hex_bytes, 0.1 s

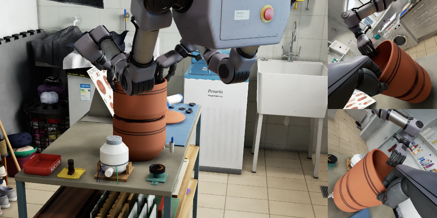R 1 450 1854, -24 96 15, -85 -13 -51, 1, tips 15 38 124, 21 54 126, 5 54 125, -12 60 121, -32 65 109. L -179 451 1747, -2 96 28, -86 13 -50, 1, tips 15 -40 124, 21 -55 125, 5 -58 126, -12 -61 121, -32 -67 109. Base. Camera 754, 1 29 96, 100 -2 0

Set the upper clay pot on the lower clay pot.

819803838800800800FFF800800800800800800800800800800800800800800800818811838800800800FFF800800800800800800800800800800800800800800800800800800
